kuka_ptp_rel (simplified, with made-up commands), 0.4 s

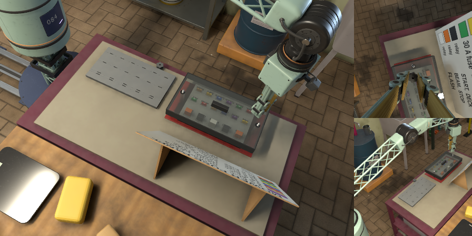R joints 7 66 33 1 82 -166, 1099 -136 1027, -1 1 -100, -37 -93 -1, 25. Torso joints 138. Base. Camera 1022 -716 1800, -16 47 -87, 89 44 8

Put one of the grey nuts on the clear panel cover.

PTP_REL {A1 0.01, A2 0.86, A3 0.12, A4 -0.22, A5 -1.17, A6 -0.23}
GRIP(0.0)
